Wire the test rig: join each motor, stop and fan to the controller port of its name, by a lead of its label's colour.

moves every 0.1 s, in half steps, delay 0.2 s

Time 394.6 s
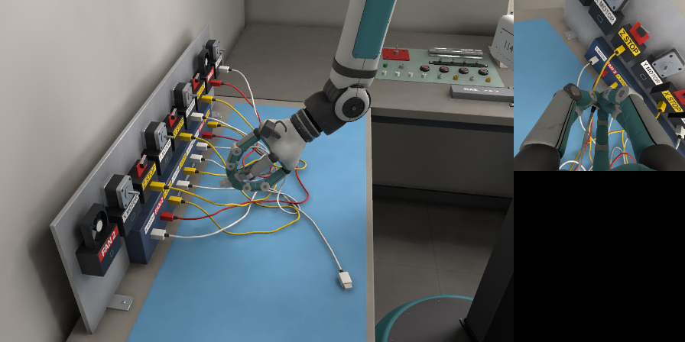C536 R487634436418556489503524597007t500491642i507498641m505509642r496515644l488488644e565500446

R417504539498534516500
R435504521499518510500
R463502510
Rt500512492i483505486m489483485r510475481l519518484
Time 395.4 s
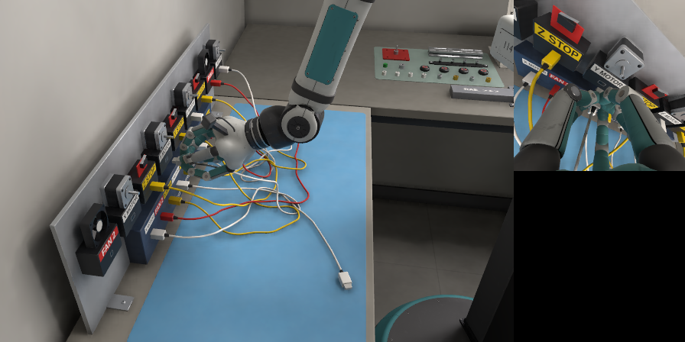C536 R465634448412544516531528591007t500491642i507498641m505509642r496515645l488488644e560512443

Rt500507495
R500498502
R494498503
R489498505502502500500
R492498503
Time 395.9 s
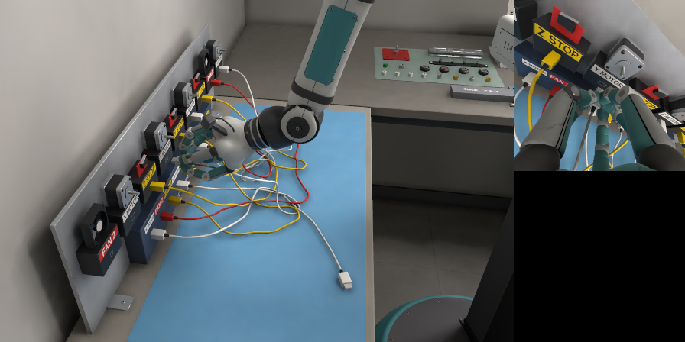C536 R465634448412544516531528591008t500490642i508498642m505509642r496515645l488488644e560512443

R494498501500500500500
R494498503
R494498503
R494498503
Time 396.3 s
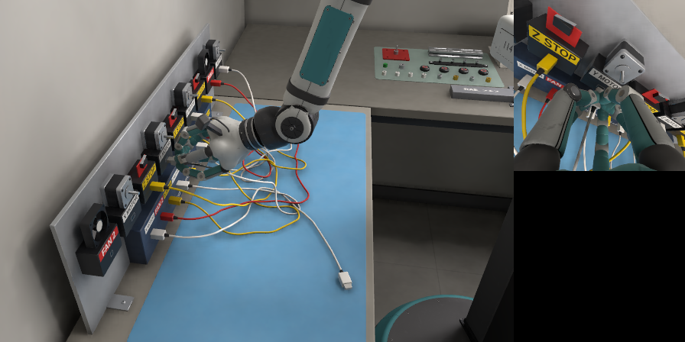C536 R463634448412544517531527591008t500490642i508498642m505509642r496515645l488488644e559513443

R492498503t500509494i486504489m491486488r508478484l516517487
Rt500511492i483505487m489484486r509475482l518518485
Rt500513491i481506485m487481484r511473480l521519483
hold
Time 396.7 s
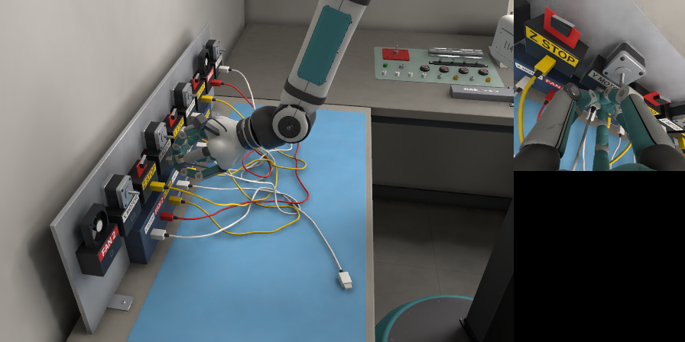C536 R462634448412545517531527591008t500490642i507498641m505509642r496515645l488488644e559514443

hold
R496496502l520520483
hold
R496496504
hold
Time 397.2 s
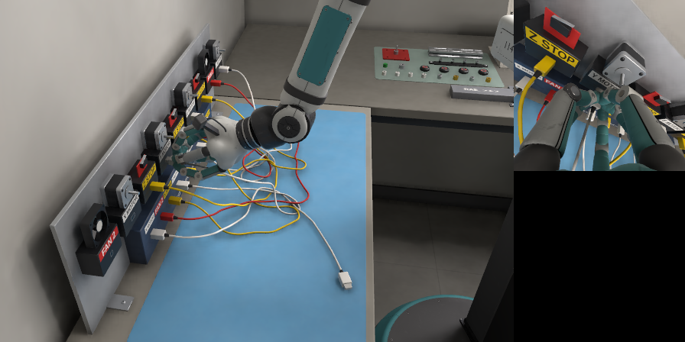C536 R462634448412545517531527591007t500490642i507498641m505509642r496515644l488488644e559514443

Rm488481483
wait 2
R496496502501500510500t500522482i471509471m481472469r517465464l531525468
R496494502502500518500t500529473i464511458m477467455r521460450l537527454
R494494503502500516500i464511457m477466453r521459449l537528453
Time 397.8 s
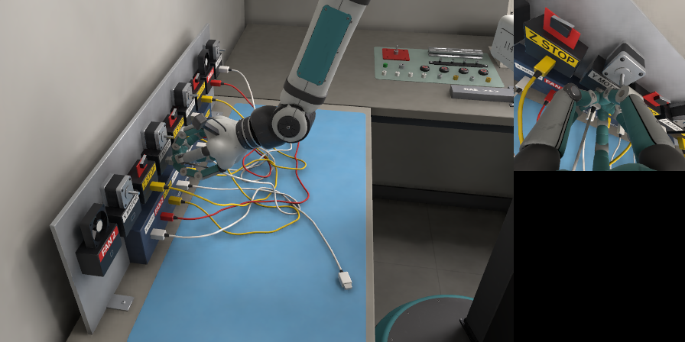C536 R461634448412544517531527591007t500491642i507498641m505509642r497515644l488488644e559514443

R492496503i467510459r521460450l538525452
R487498505i469509462r519460451l535525454
R487498507i470509463l535525455
R485500506
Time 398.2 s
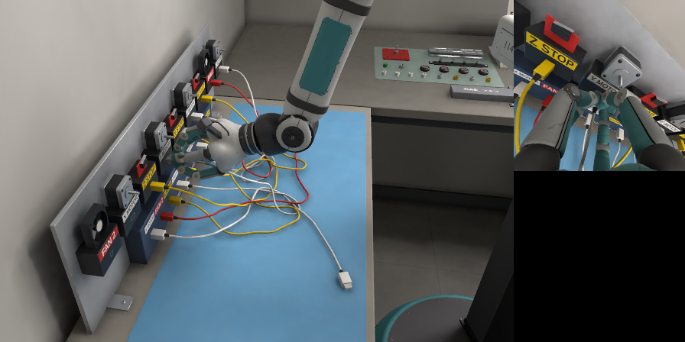C536 R461634448408536518529528592007t500492641i502501638m507509643r499515643l492488642e558517442

R483500506l534526456
Rr518460452
Rm475467454
Rl534525457
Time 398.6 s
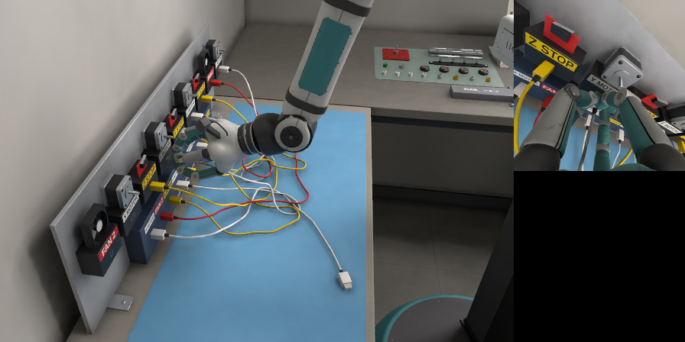C536 R460634448408536517529528592007t500492641i501501637m507508642r500515643l492489641e558518442

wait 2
R491498505t500525478i473508470m476469460r517462459l532523463
R499498506t500523481i475507474m478471465r515464463l530522467
R500498504t500521483i477506477m479472468r514465467l528521471
Rt500520484i478506479m479473470r514467469l527521473
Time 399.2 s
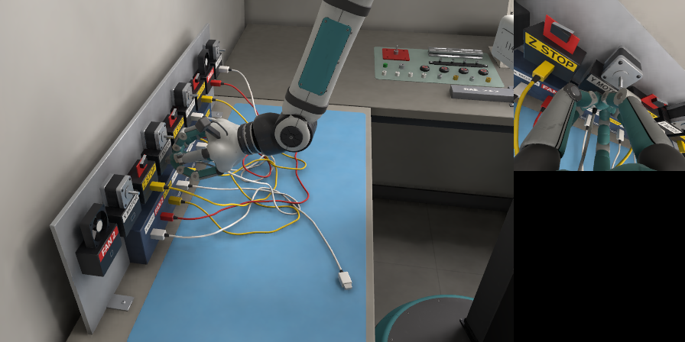C536 R460634448408536517528528592007t500492641i501501637m507508642r500515643l492488641e558517443

Rt500519485i479506480m480474472r513467470l526521474
Ri480506481m480475473r513468471l525520475
Rt500518486i481505482m481475474r512469473l524520476
R500498504m481476474
R502498502t500518487i482505483m481476475l525520477
R504496502r512469474l524520477
R506496503
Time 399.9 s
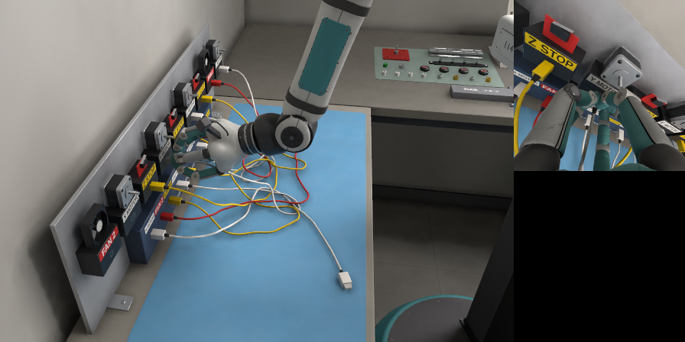C536 R461634448408536517529528592007t500491641i501500637m507508643r500515643l491488642e558517442

Rr512470474
Rm482476475
hold
hold
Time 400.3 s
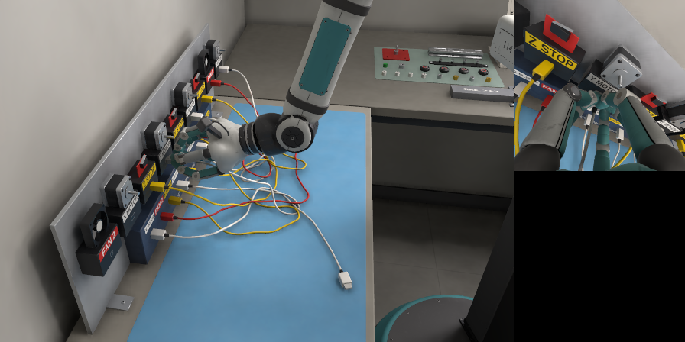C536 R461634448408536517529528592007t500491642i501500638m507508643r499515644l491488642e558517442

R500500502t500527476i472508468m476468458r518462456l534524460
R496502504t500529473i470509463m475466453r519460451l536525455
R491502505t500529472i470509462m474466452r519460450l535525454
R487502507
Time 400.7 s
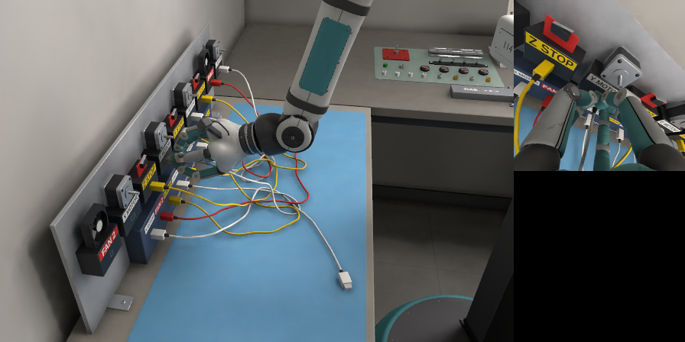C536 R461634448408536517528528592007t500491642i501500637m507508642r500515643l491488642e558517442

R483502508
R479502508i470509463
R479500508
R481500508t500525476i479505476m474473457r515463455l536522456
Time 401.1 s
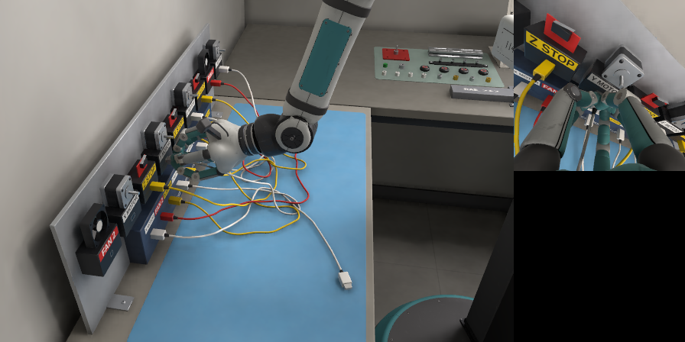C536 R460634448408536517528528592007t500492641i501501636m507508642r500515643l491489641e558518442

Rt500523479i506497515m473483468r512471465l536515460
Rt500519483i513495525m472491475r507473471l537509464
Rt500483511i536488537m498526516r481509514l488493510
Rt500486510m496525515r482506513l491495509
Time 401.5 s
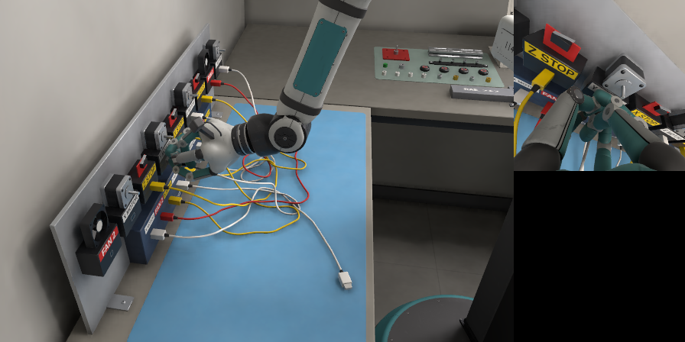C536 R457633447408536517528528592005t500501635i474509610m510485630r511503632l492500637e557518442

Rt500489509r483505512l495498508
Rl499503503
Rl504503500
Rt500502500i512497508m497500499r502493497l507503497
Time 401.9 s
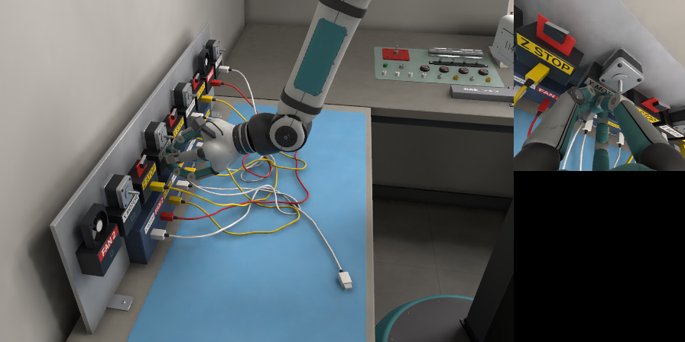C536 R458634449408536517529528592005t500490645i494501636m507504644r495512647l483494647e557519443

R502498502t500498501i514495510m499502501r500495498l502501499
hold
Rt500499500i514495509l501501499
hold
